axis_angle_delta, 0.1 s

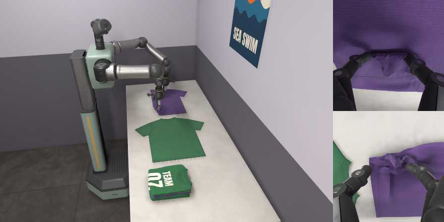R 455 -25 866, -7 1 -100, -7 100 1, 57, tips 0 -38 145, 23 101 131, 0 37 146, -23 100 131. L 555 284 830, -11 0 -99, 0 -100 0, 57, tips 0 38 145, 23 -102 129, 0 -37 147, -23 -103 129. Base. Camera 278 -1762 1939, 12 83 -54, 99 -15 -1

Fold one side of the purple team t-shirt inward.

right position: -0.1 0.0 0.2; rotation: 0.03 -0.07 1.00 7.4; gripper: 4.1; thumb: 0.0 1.0 0.0; index: 0.0 0.2 -0.2; middle: 0.0 -1.0 0.0; ring: 0.0 0.2 -0.2
left position: 0.8 0.0 0.1; rotation: -0.24 -0.97 0.00 0.7; gripper: 5.8; thumb: 0.0 0.0 0.0; index: 0.0 0.0 0.0; middle: 0.0 0.0 0.0; ring: 0.0 0.1 0.1
